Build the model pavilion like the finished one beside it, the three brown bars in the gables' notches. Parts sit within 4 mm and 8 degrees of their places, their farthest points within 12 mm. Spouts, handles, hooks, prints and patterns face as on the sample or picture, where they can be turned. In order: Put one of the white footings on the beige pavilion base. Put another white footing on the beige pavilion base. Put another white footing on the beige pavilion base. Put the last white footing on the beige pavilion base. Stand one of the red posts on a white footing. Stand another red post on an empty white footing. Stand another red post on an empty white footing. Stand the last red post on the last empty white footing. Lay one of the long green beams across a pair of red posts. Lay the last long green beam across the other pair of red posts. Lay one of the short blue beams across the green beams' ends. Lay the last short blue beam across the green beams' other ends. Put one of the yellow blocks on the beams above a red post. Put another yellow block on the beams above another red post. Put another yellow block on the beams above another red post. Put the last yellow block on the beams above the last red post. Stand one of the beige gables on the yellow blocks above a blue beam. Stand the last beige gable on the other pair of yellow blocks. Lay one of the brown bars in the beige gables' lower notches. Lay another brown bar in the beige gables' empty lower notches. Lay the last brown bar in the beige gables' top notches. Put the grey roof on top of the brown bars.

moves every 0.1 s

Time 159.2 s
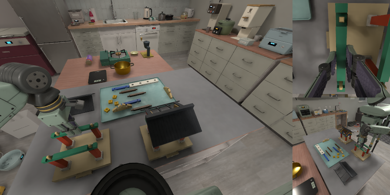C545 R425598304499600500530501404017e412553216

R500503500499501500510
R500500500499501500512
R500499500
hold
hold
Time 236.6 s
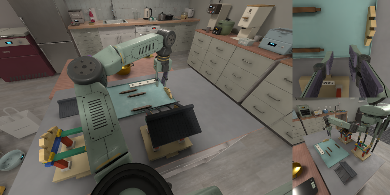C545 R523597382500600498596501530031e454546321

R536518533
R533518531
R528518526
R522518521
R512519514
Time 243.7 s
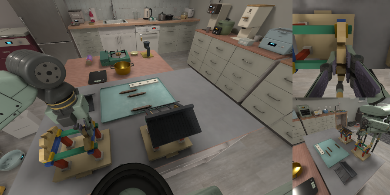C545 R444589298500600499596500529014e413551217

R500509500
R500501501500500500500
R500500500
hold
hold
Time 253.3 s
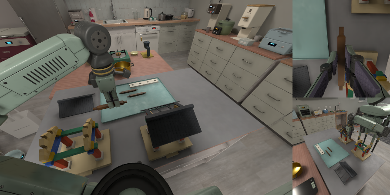C545 R463580324500600501530501405013e410547259

R468476459e500491444
R468478459e505490441
R466481458e508493441
R465484458e511497441
R465491457e518495437
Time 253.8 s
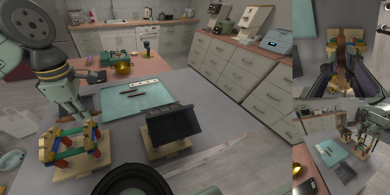C545 R445569301499600500530501404013e413543227

R468499460499501500500e521497442
R474510467e521500451
R481520477e515506465
R489523488e506510480
R495520495
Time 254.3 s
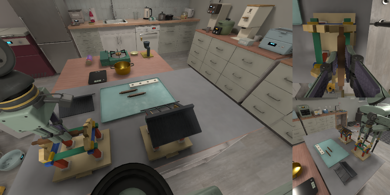C545 R435577288499600499529500404013e421545204

R499511499
hold
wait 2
R500501500
R500503500
R500505500
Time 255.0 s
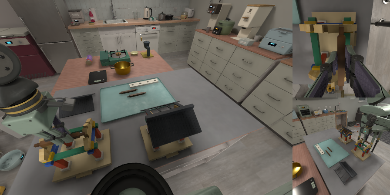C545 R434579288499600499529500404013e421547203

R500505500
R500505500
R500505500
R500504500
R500503501
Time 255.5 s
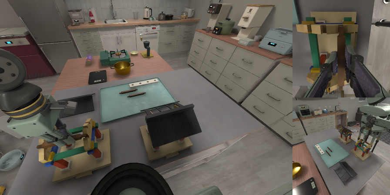C545 R434582288499600499529500404013e421548203

R499503502
R499503501
R500504500
R501504499
R501504499
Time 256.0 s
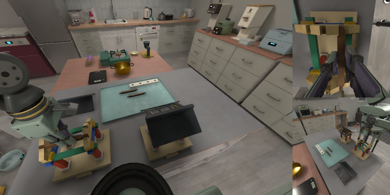C545 R434584288499600499529500404013e420549203

R500504500
R500505500
R500505500
R500504500
hold
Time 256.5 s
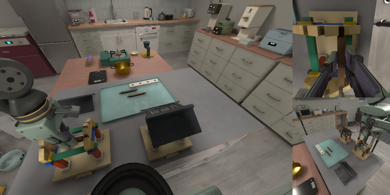C545 R434587288499600499529500404013e420551203

hold
hold
R500500500500500500512
hold
hold
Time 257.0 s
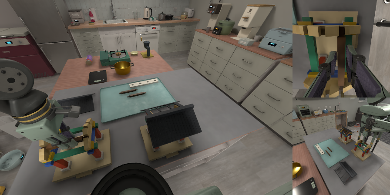C545 R434587288499600499529500404018e420551203

hold
hold
hold
R500494500
R500484500
R502474504
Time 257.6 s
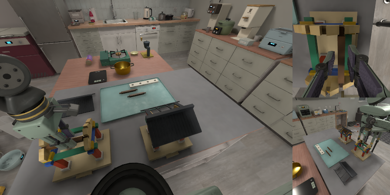C545 R434583288499600499529500404025e420549203

R505468510e502477513
R510471522e496478527
R517482535e485488545
R521494544500500500505e479498556
R522503547500499500500e483498557
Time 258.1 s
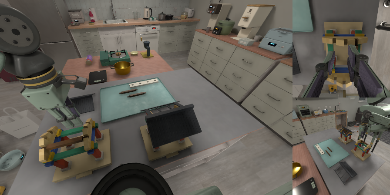C545 R441572302499600499529499404026e415541222

R523509548e488499556
R523512547e494497553
R523514547501499500500
R523515546
R522517545
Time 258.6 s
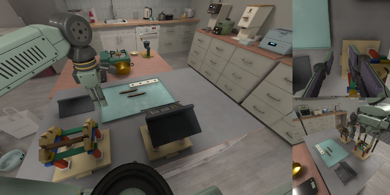C545 R452577325499600499530499405030e413538251

R521518545
R521518545e503514551
R521519545502499499500e504519552
R520521544e509512544
R521521544501499500500e515507543
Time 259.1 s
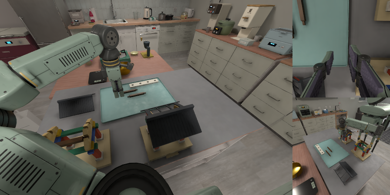C545 R465588352500600499531499405030e417543278

R521521544
R521521544
R520522543
R520523544
R520524543501499500500
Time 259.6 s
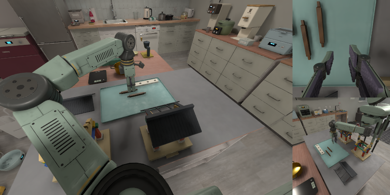C545 R477599376500600499532499405030e429548301

R519524540
R515524535
R512523528
R508522519
R504520510
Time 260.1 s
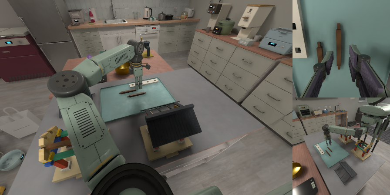C545 R485611393500600499533499405030e440555315

R501515504
hold
hold
hold
R499509500
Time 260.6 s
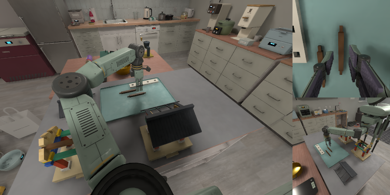C545 R485615394500600500533500405030e440557316

R499518500
R499524500
R500524500
R500520500
R500514500500500500477
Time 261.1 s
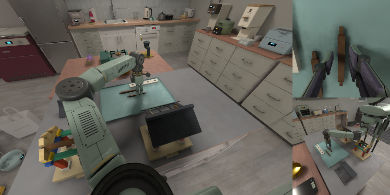C545 R485626394500600500532500405030e439562316

R500508499
R500504500
hold
hold
hold
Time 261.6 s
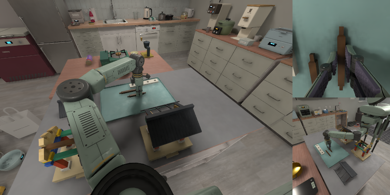C545 R485628394500600500533500405014e439563316

R500489499
R498478496
R492471488
R486469478
R482469470
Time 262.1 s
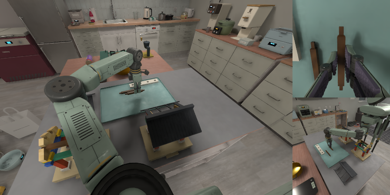C545 R482617389500600500533500405013e435557311

R479470464
R477472461499501500500
R476473460
R475473459
R475474459
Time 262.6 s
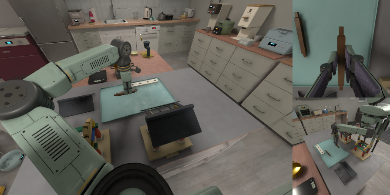C545 R470602368500600501532501405013e422548292

R475474458499501500500
R476475459
R475475459
R475476458
R475477458499501500500
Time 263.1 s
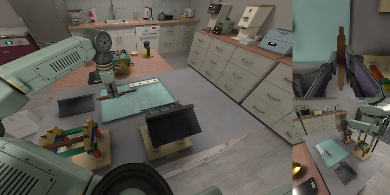C545 R456588345499600501531501405013e413543267

R475478458
R474478457
R474479457
R475481458499501500500
R474482457
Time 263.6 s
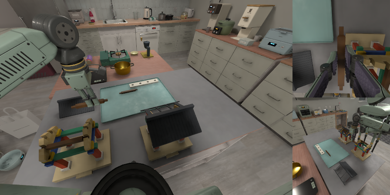C545 R443576322499600501530501405013e410544243

R474485456e508495450
R475491459e511495451
R480501466e509501460
R484511475e510500466
R491517485e508500477
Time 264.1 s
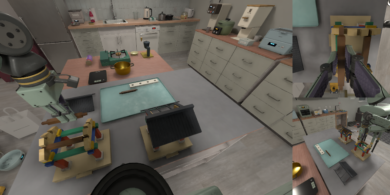C545 R431575303499600500529501404013e415544219

R497517494e502504489
R499510499
hold
hold
hold
